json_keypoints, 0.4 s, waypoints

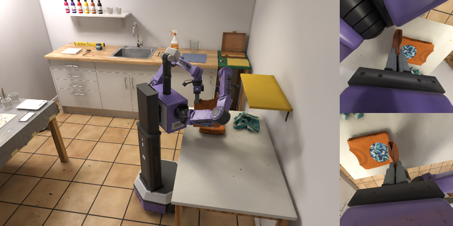R 309 -293 297, -12 -4 -99, -61 -78 11, 8. L 186 -196 295, -1 -13 -99, 61 78 -10, 8. Base. Camera -721 -1333 1094, 44 73 -53, 86 -51 0
{"right": {"points": [323.3, -287.9, 415.8, 317.2, -282.3, 295.3, 300.2, -303.9, 298.3]}, "left": {"points": [186.4, -181.3, 413.8, 194.3, -185.3, 293.3, 176.9, -207.5, 296.2]}, "base": [0.0, 0.0, 0.000]}

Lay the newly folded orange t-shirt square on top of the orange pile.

{"right": {"points": [321.5, -287.1, 416.6, 315.5, -281.6, 296.1, 298.6, -303.0, 299.1]}, "left": {"points": [185.6, -180.7, 414.2, 193.0, -184.4, 293.7, 175.8, -206.0, 296.5]}, "base": [43.9, -0.5, -0.024]}
